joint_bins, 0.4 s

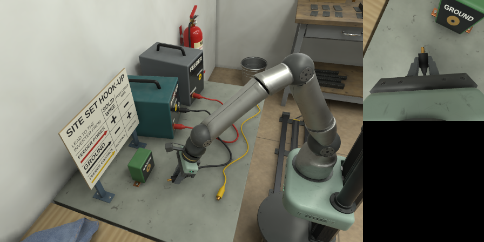R joints -14 23 24 102 -19 31 17, 541 325 63, 38 24 -89, 53 -85 -1, 23. Torso joints 356. Base. Camera 271 819 857, 31 -67 -67, -93 -36 -7

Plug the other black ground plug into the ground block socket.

87 141 80 106 102 147 222 0 128 128 128 128
